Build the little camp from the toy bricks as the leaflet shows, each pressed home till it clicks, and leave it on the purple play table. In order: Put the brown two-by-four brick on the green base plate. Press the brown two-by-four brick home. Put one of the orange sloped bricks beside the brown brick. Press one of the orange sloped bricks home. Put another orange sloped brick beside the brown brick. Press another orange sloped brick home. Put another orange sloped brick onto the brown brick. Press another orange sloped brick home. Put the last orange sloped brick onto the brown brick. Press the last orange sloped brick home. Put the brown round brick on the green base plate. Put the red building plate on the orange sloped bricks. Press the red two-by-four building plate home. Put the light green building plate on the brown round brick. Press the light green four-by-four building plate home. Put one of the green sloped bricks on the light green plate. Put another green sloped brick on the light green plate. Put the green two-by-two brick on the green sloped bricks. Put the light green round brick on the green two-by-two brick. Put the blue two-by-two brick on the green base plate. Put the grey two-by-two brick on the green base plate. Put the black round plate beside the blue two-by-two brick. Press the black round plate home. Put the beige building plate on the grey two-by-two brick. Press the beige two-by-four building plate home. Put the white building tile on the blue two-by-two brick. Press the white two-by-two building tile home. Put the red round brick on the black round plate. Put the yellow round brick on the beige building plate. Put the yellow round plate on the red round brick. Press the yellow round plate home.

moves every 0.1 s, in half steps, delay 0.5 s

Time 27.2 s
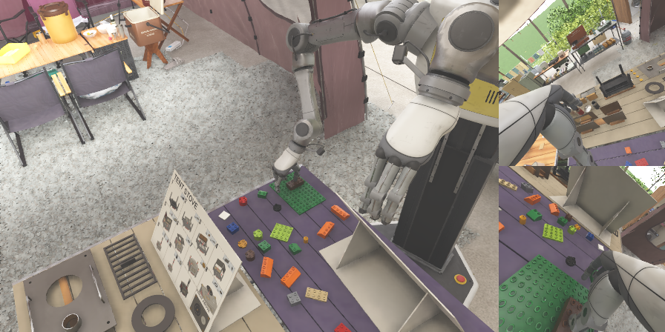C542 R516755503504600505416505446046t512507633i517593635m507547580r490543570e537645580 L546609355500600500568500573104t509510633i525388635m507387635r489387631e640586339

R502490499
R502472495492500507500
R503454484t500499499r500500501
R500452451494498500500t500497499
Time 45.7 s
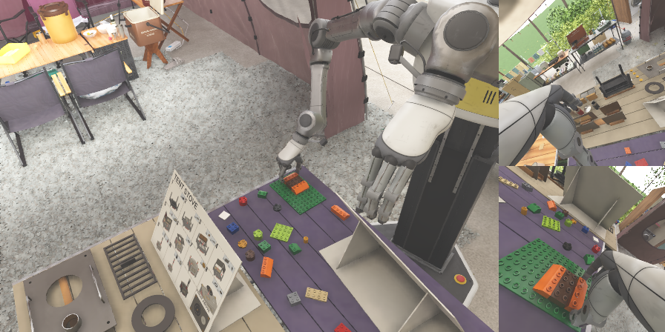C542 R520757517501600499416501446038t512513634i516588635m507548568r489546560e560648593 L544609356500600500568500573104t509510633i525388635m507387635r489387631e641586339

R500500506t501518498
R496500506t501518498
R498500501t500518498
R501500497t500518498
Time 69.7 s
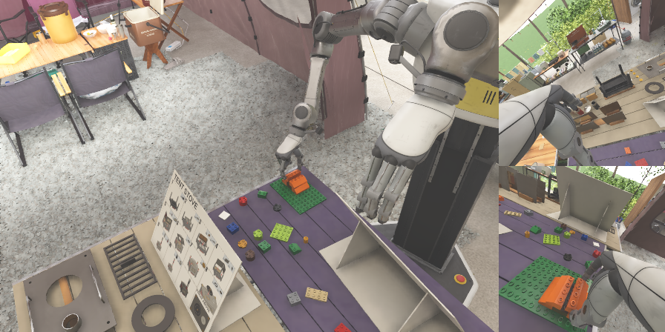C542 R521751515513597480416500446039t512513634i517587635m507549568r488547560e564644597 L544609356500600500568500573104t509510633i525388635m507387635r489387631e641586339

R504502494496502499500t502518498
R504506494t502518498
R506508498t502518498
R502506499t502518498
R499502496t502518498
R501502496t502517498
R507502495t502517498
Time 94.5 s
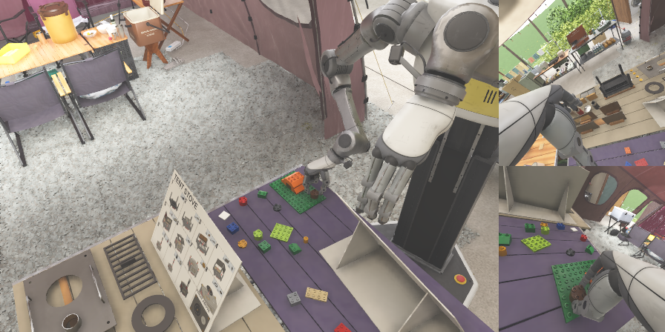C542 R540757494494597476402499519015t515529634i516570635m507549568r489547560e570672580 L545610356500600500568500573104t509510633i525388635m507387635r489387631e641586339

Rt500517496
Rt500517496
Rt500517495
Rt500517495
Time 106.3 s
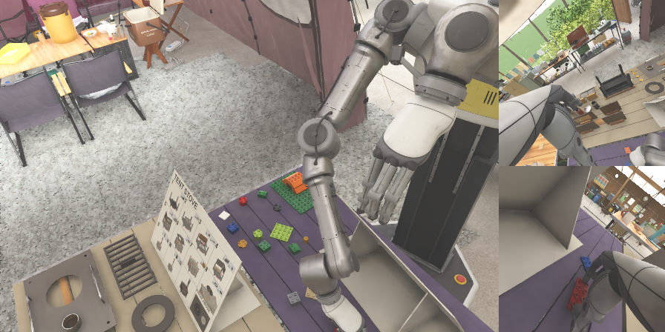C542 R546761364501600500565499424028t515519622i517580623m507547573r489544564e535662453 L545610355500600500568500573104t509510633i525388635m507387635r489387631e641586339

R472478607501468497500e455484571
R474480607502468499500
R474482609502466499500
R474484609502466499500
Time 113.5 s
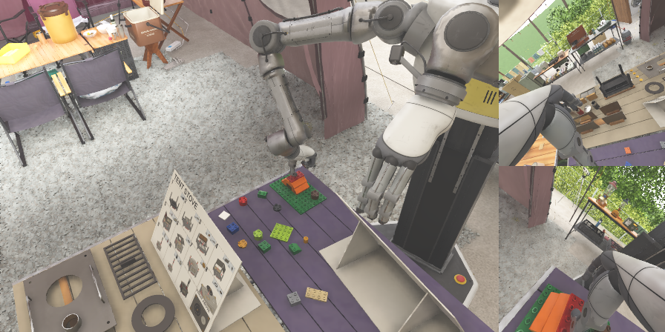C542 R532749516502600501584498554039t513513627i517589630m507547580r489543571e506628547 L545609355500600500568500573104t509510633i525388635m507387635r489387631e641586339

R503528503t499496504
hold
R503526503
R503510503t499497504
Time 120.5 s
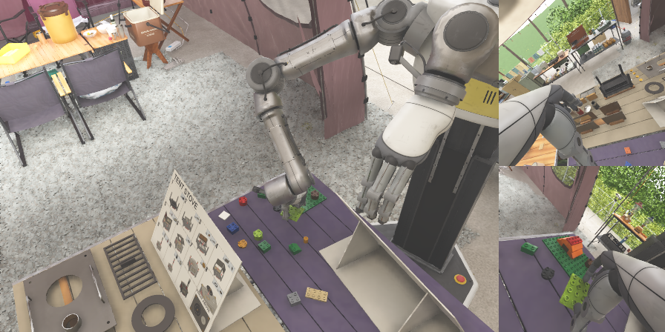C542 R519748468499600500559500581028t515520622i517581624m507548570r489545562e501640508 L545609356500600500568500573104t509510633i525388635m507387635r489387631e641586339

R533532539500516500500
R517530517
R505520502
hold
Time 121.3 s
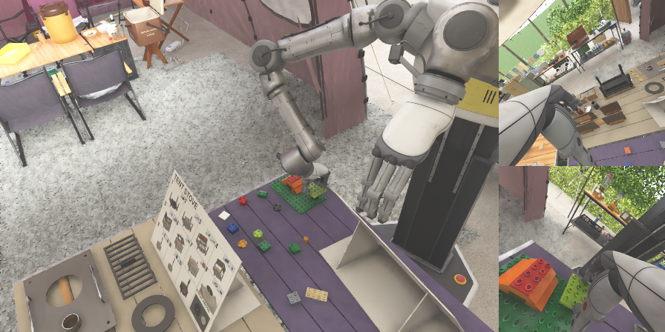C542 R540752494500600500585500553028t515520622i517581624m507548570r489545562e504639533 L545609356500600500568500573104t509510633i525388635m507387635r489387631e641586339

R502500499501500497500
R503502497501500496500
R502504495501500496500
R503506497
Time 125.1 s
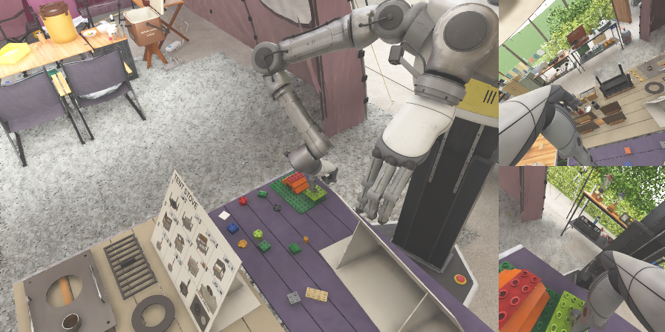C542 R549754499502600501584498554039t513513629i516589630m507547580r489543571e506642537 L545610355500600500568500573104t509510633i525388635m507387635r489387631e641586339

Rt499495503
Rt499496504
R501520504t499496504
R501508504t499496504
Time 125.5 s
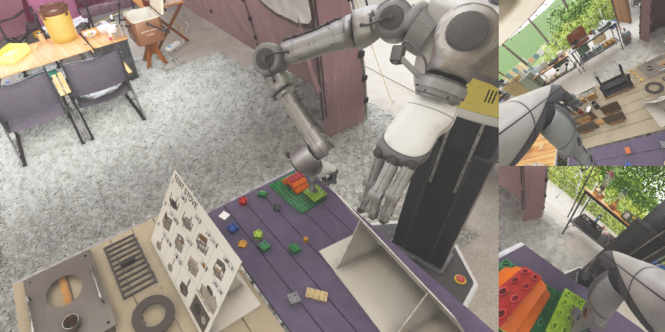C542 R548755498500600500584500554037t513515626i516589630m507547580r489543571e507642537 L545609355500600500568500573104t509510633i525388635m507387635r489387631e641586339

R501492504
R501478502
R500462500t500498501e487472494
R502448499t500501499
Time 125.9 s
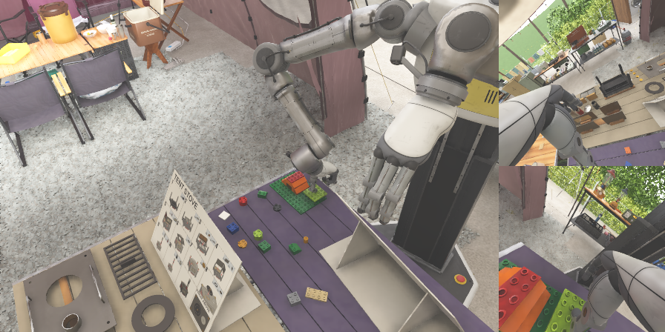C542 R549755499499600499584501554038t513514626i516589630m507547580r489543571e507642537 L545610355500600500568500573104t509510633i525388635m507387635r489387631e641586339

R503444501t501502498
R504464501
R503486501
hold
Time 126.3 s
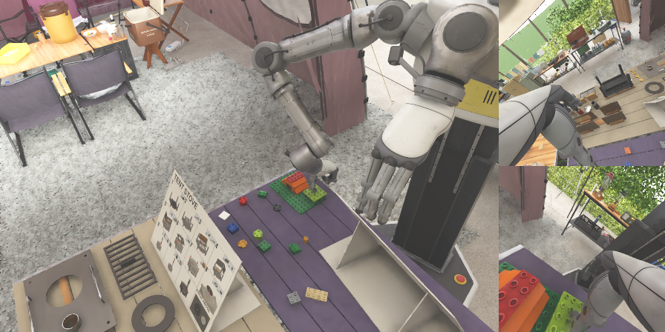C542 R549753499501600501584499554042t512510630i516589630m507547580r489543571e506641538 L544610356500600500568500573104t509510633i525388635m507387635r489387631e641586339

hold
hold
Rt500498501i500503502
Rt498493504i499511505
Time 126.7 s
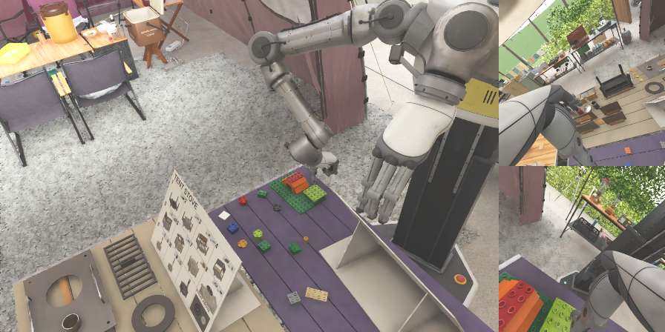C542 R548744499502600501584498554040t513512629i516589630m507547580r489543571e504634539 L545609355500600500568500573104t509510633i525388635m507387635r489387631e641586339

Rt497485505i500516505
Rt497482503i501513502
Ri501510500
Rt499494500i500506499
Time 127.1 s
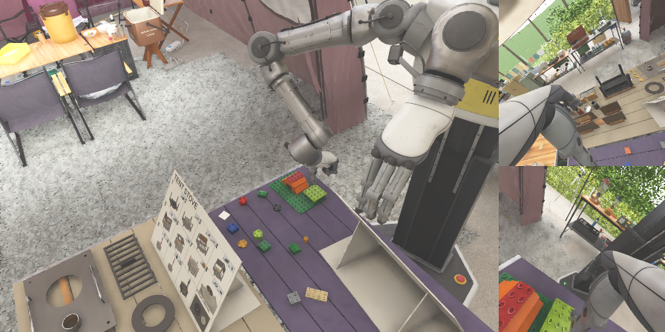C542 R548743499502600502584497554040t513512628i516590630m507547580r489543571e504634539 L544609356500600500568500573104t509510633i525388635m507387635r489387631e641586339

Rt500497500
hold
hold
hold
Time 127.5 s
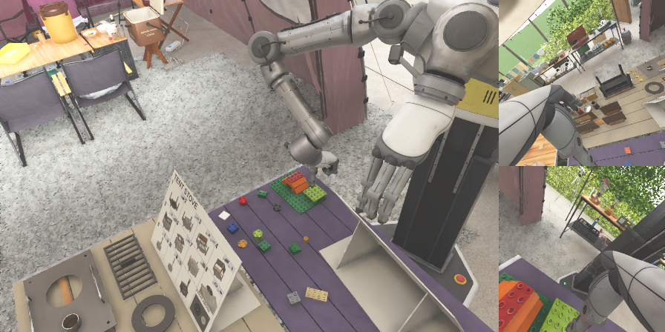C542 R549743499502600502584497554067t509494634i516607635m507547580r489543571e504634539 L544609356500600500568500573104t509510633i525388635m507387635r489387631e641586339

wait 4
R500498500t500502501i500498501
R485500499500508500500t501506501i500492501
R466500499500516500500t501509501i500489501
R444500498500524500500t502510500i500490500
R431500497500530500500i500494499
R423502497500534500500i500495499
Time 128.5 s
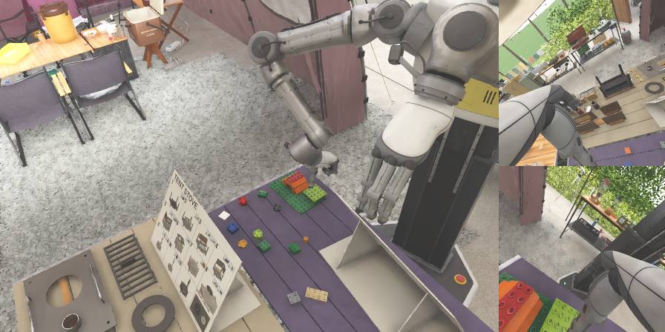C542 R549743499502600502584497554074t509490633i516612634m507547580r489543571e504634539 L544609356500600500568500573104t509510633i525388635m507387635r489387631e641586339

R421502498500536500500t501502499i500492500
R419502499501536502500t501506500i500490500
R419500499501536502500t501509500i500490500
R421500498499536503500t502510500i500490500
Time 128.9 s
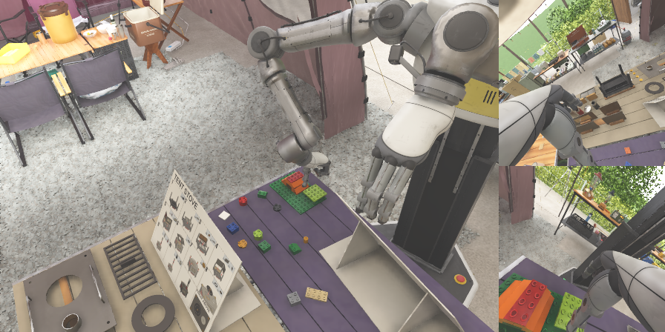C542 R540744499503600501591497542055t510501636i516599636m507547580r489543571e504631541 L544609356500600500568500573104t509510633i525388635m507387635r489387631e641586339

R421502498498536501500t502511500i500495500
R421502498500536500500t500499500i500499500
R421502498500536500500t500503500i501494499m500500499r500500499
R422502495501534502500t500498500i500499500m500500501r500500501e496512482
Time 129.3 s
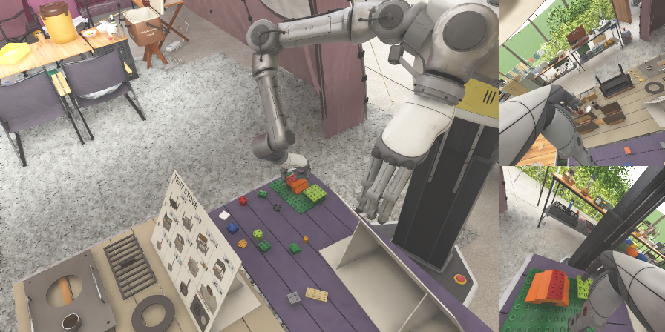C542 R524744499503600501598497520048t511505634i516590636m507547580r489543571e504627543 L544610356500600500568500573104t509510633i525388635m507387635r489387631e641586339

R427500498501532502500t501503500m500500501r500500501
R440498498501526502500t501504500
R460500499501520502500t501505500
R481500500t500501500i500499500
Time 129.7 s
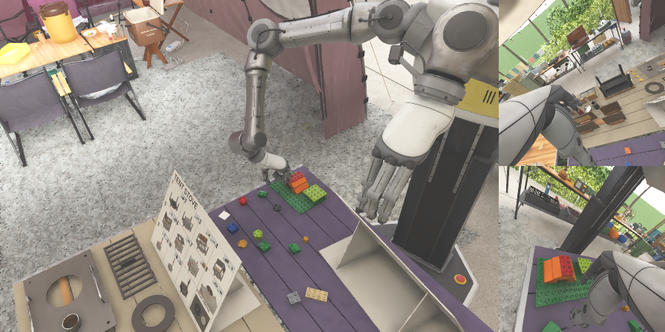C542 R507745498504600500600496494033t513515634i516582636m507547580r489543571e504627544 L544609356500600500568500573104t509510633i525388635m507387635r489387631e641586339

Rt500506499i500492499m500500498r500500498
Rt500501500i499500500m500500499r500500499
R502496499t500501500i500502500m500500501
Rm500500501r500500501
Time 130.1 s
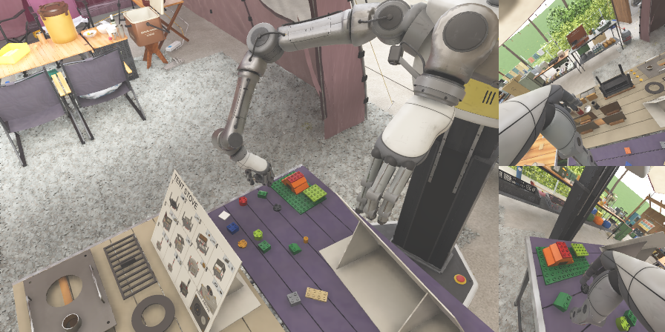C542 R490746498503600499595497469030t513517634i516581636m507547580r489543572e504630542 L544610356500600500568500573104t509510633i525388635m506387635r489387631e641586339

hold
hold
R504496499
hold
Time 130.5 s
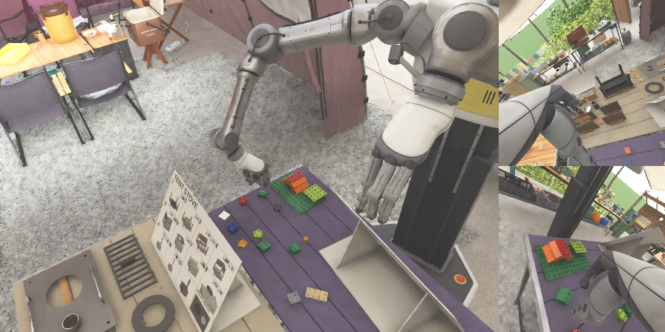C542 R489746498503600499594497467025t514521634i516577635m507547579r489543571e504631541 L544609356500600500568500573104t509510633i525388635m507387635r489387631e641586339

hold
hold
R510514505t500503500i500498500
R518532509499500503500t500507499i500493499m500500498r500500498
R520542510t500501500i500499500m499500500r500501500
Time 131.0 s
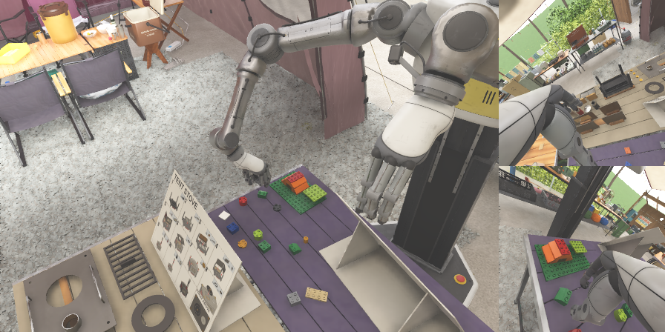C542 R488746498503600500594497467027t514521634i516581635m507547580r489543571e504630541 L544610356500600500568500573104t509510633i525388635m507387635r489387631e641586339

R516542509501500502500m500500501r500500501
R510536505501500502500m500500501r500500501
R505528502t500500501i500499500e502524480
R503520501t501504500i500495500
R502514499t501508500i499491500
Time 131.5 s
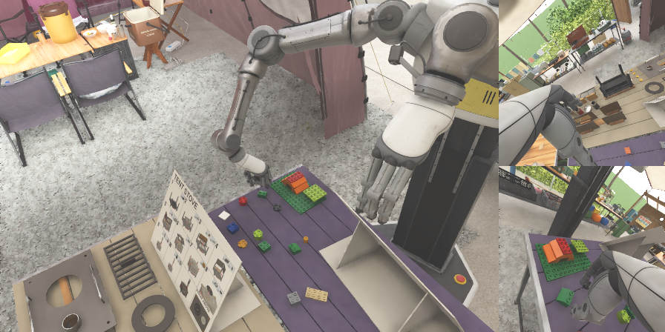C542 R490748498503600499594497467025t514522634i517580635m507547580r489543571e504633541 L544610356500600500568500573104t509510633i525388635m506387635r489387631e641586339

Rt501505500i500495500
R502500499t501504500i500495500
Rt500503499i501496499
Rt500509498i501489497m500500497r500500497
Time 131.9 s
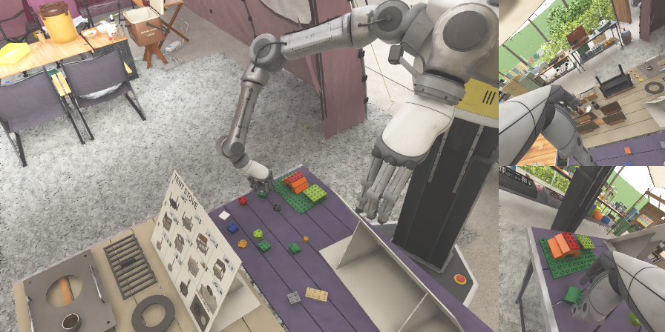C542 R492757500501600499594498467024t514522634i517579635m507547580r489544572e506638539 L544609356500600500568500573104t509510633i525388635m506387635r489387631e641586339

Rt501515496i502483495
Rt501517495m500500496r500500497
Rt501518495i502484495m500500497r500500497
Rt501517495m500500497r500500497
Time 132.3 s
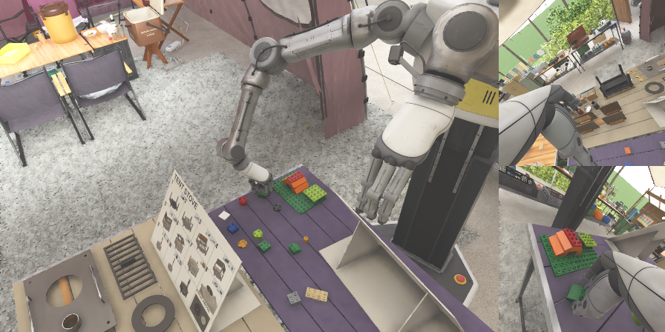C542 R492759499501600499594499467016t515528634i516573636m507547580r489544571e506640538 L544610356500600500568500573104t509510633i525388635m507387635r489387631e641586339

Rt501517496m500500497r500500497
Rt501517496m500500497r500501497
R503494501t501517496m500500497r500501497
R506478500500498500500t501517495m500500497r500501497
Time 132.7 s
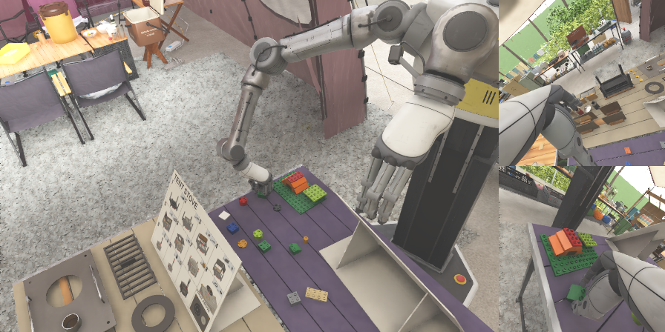C542 R492759499501600499594499467014t515529634i516571635m507547577r489544568e506640538 L544610356500600500568500573104t509510633i525388635m507387635r489387631e641586339

R515458499500494500500t501517495m500500497
R536444494500482500500t501517495m500501497r500501498
R556440491500472500500t501517496
R568444489500466500500t501517496m500501499r500502499
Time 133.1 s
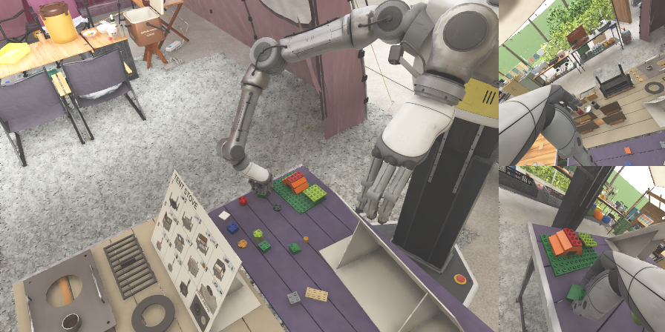C542 R492759499501600499594499467014t515529634i516571635m507547573r489544564e506640538 L544609356500600500568500573104t509510633i525388635m507387635r489387631e641586339

R571452490500464500500t501517496e492464503
R571466490500462500500t501517495e490472491
R570478495502462499500t501517495e495490491
R567488498501464497500t501517495e496502489
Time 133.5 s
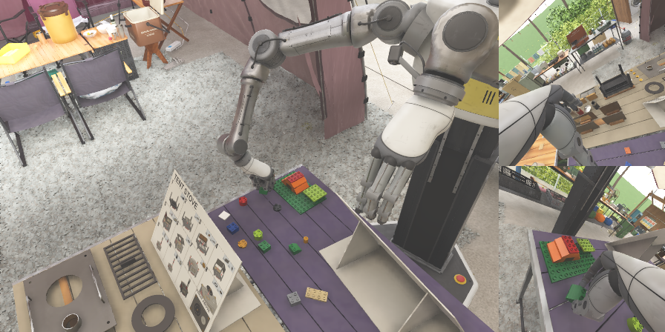C542 R495752499501600499596499472014t515529634i516571635m507547569r489545561e505633542 L544610356500600500568500573104t509510633i525388635m507387635r489387631e641586339

R565496498499464498500t501517495
R565500498500464500500t501517495
R565500498500464500500t501517496
R565502498502462499500t501517496
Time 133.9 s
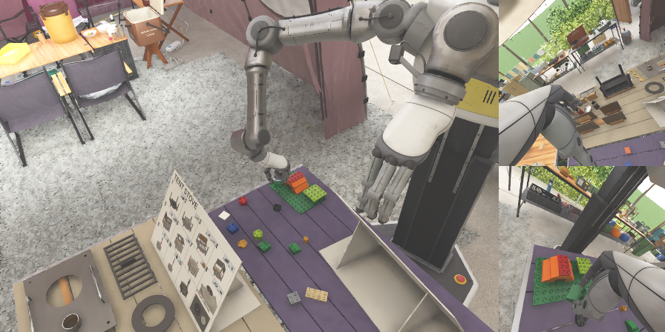C542 R507743497500600499600500495015t515529634i516571635m507548568r489547560e503624544 L545609356500600500568500573104t509510633i525388635m507387635r489387631e641586339

R564506497500464500500t501517496
R559512499500466500500t501517495
R551520499500472500500t501517495
R534526501500482500500t501517495
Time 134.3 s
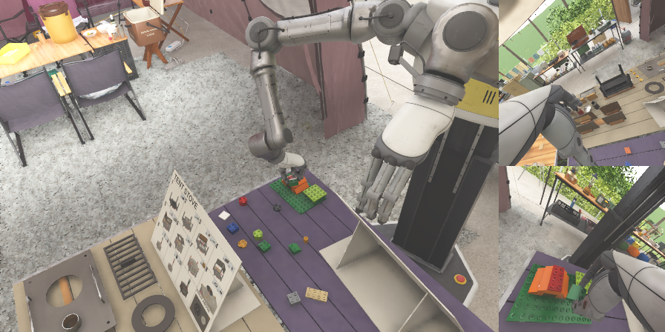C542 R523742496501600500597499525015t515529634i516571635m507548568r489547560e503625542 L544610356500600500568500573104t509510633i525388635m507387635r489387631e641586339

R517528500500492500500t501517495
R506518500t501517495
Rt501517496
Rt501517496
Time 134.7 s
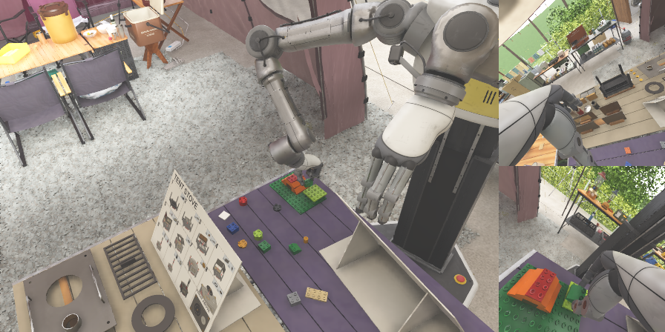C542 R535743495501600500587499549015t515529634i516571635m507548568r489547560e503630538 L544610356500600500568500573104t509510633i525388635m506387635r489387631e641586339

Rt501517496
Rt501517495
R501500502t501517495
R499504503502500499500t501517495
